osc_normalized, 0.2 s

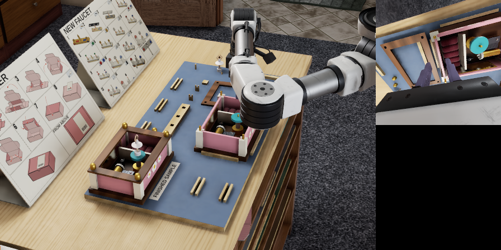R 608 18 101, -1 0 -100, -18 98 0, 35. Base. Camera -72 1401 1060, 44 -69 -57, -86 -52 -2

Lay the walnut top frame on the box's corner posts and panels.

[0.069, -0.172, -0.010, -0.007, 0.011, 0.002, 0.34, 0.000, 0.000, 0.000]
